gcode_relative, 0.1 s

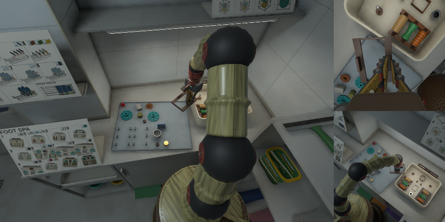R 491 -316 982, 0 1 -100, -98 -21 0, 7. Base. Camera 39 148 1738, 50 -32 -81, -54 -84 0

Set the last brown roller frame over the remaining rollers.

G91 G1 X-5.7 Y-10.8 Z2.9 A0.0 B0.0 C3.9 S0.3
